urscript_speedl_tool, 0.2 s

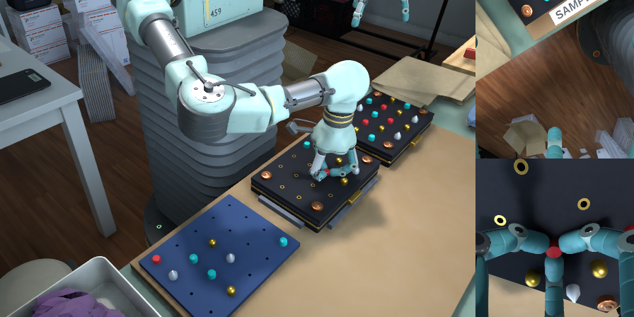R 207 597 655, 0 100 0, 69 0 73, 12, tips 0 -14 132, 12 6 132, -12 7 132. L 354 357 1015, 0 100 0, -70 0 -72, 142, tips 0 82 147, 71 -41 147, -71 -41 147. Base. Camera 661, 0 64 76, 100 -1 0

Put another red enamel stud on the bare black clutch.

speedl(in_tool([0.000, 0.000, 0.000, 0.00, 0.00, 0.00]), a=5) # right
rq_move(225) # right
set_thumb([0.000, -0.023, 0.005]) # right
set_index([0.021, 0.010, 0.005]) # right
set_middle([-0.022, 0.010, 0.006]) # right
speedl(in_tool([0.000, 0.000, 0.000, 0.00, 0.00, 0.00]), a=5) # left
rq_move(0) # left
set_thumb([0.000, 0.000, 0.000]) # left
set_index([0.000, 0.000, 0.000]) # left
set_middle([0.000, 0.000, 0.000]) # left
set_base([0.000, 0.000, 0.00])
